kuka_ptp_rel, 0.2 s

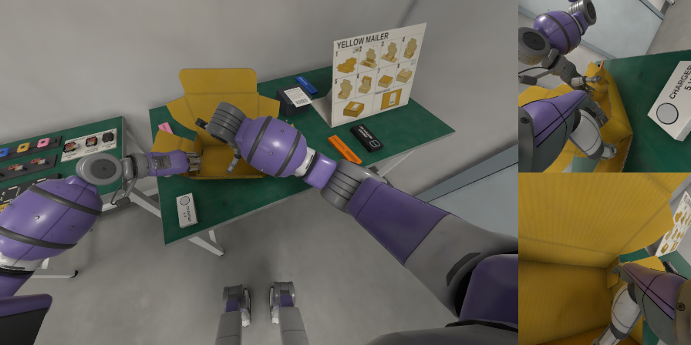R joints 69 6 -61 89 17 -108 94, 489 20 840, -16 13 -98, 78 -59 -21, 96, tips 15 -36 106, 21 131 106, 4 130 108, -13 131 104. L joints 27 50 -17 110 80 -48 -78, 464 201 844, 51 -8 -86, -10 98 -15, 37, tips 15 -19 125, 21 -72 126, 4 -71 126, -12 -72 122. Torso joints 447. Base. Head -4 59. Camera 147 -5 1316, 51 -4 -86, -7 -100 0

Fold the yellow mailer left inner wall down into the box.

L: PTP_REL {A1 0.11, A2 -0.06, A3 -0.04, A4 -0.18, A5 0.08, A6 -0.04, A7 -0.15}
L: GRIP(27.7)
L: SET_thumb({thumb_x 0.0, thumb_y -2.3, thumb_z 0.0})
L: SET_index({index_x 0.0, index_y 4.2, index_z 0.0})
L: SET_middle({middle_x 0.0, middle_y 2.9, middle_z 0.0})
L: SET_ring({ring_x 0.0, ring_y 2.8, ring_z 0.0})
